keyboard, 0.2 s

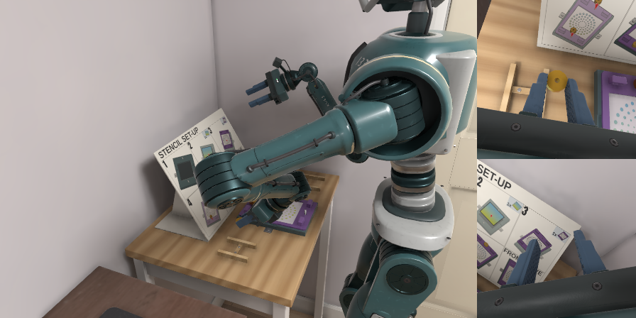R 31 353 1200, -91 41 10, -14 -52 84, 46. L -8 593 826, -63 70 34, 46 -1 89, 25. Base. Camera 674, -2 44 90, 100 4 0

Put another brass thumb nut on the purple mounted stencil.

L> d52 r3 w18 e16 x24
